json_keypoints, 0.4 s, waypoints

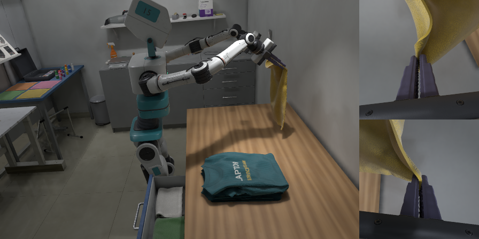R 765 -211 1245, 78 12 -62, 63 -8 77, 3. L 769 1 1245, 76 -21 -62, -50 42 -76, 5. Base. Camera 188 -1645 1697, 0 90 -44, 99 -5 -9
{"right": {"points": [671.7, -225.2, 1319.5, 757.5, -210.2, 1236.1, 772.2, -211.9, 1254.1]}, "left": {"points": [677.9, 26.8, 1319.0, 762.4, 6.2, 1235.4, 774.8, -4.1, 1254.1]}, "base": [0.0, 0.0, 0.000]}

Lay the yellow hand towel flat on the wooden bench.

{"right": {"points": [584.6, -227.3, 1214.7, 651.5, -208.8, 1116.2, 669.8, -210.7, 1131.0]}, "left": {"points": [592.3, 36.0, 1213.2, 659.0, 9.5, 1116.6, 671.6, 1.1, 1129.6]}}
